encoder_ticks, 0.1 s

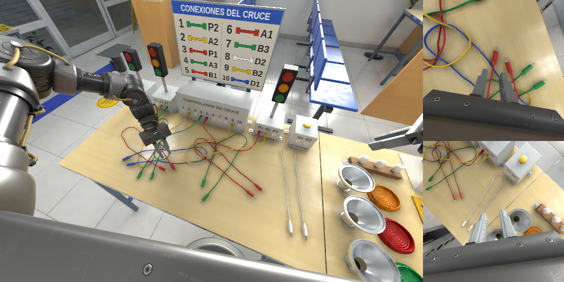R joints 143 71 -124 127 -69 18 -76, 441 -374 297, 30 30 -91, 71 -71 0, 26. L joints 100 37 -132 94 -48 32 -167, 471 270 55, -32 -32 -89, -71 70 0, 25. Torso joints 727. Base. Camera 125 12 617, 62 10 -78, 16 -99 0
3678,2854,637,3495,1269,2256,1188,26,3189,2471,550,3118,1497,2417,149,25,727,0,0,2048

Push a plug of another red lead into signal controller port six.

3679,2855,637,3495,1268,2256,1188,26,3187,2474,555,3135,1501,2399,159,25,727,0,0,2048
